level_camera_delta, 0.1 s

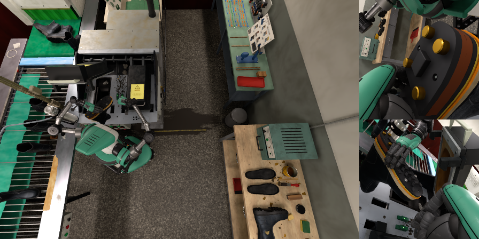R -517 1254 502, -19 97 18, -94 -23 25, 0, tips 21 44 80, 18 47 124, 6 44 74, -10 40 66, -22 39 59. L -814 1364 496, 29 90 31, -74 1 67, 81, tips 19 -2 124, 21 -98 125, 5 -99 125, -12 -100 122, -28 -94 107. Base. Camera 2448, 1 96 27, 100 -1 0

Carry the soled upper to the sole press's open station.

R500500499500500500500t501500500i500501501m500500500r500500500l500500501 L479505503501480500485t500444486i500531501m499518499r501507501 B500500500
